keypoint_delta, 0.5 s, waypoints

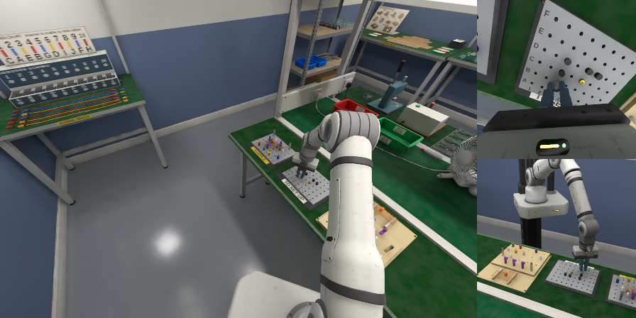R 309 756 620, 0 100 -1, 88 0 -48, 11. Base. Camera 1551, 0 72 70, 100 0 0

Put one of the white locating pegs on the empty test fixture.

R500511500510499496491499506 B500500500
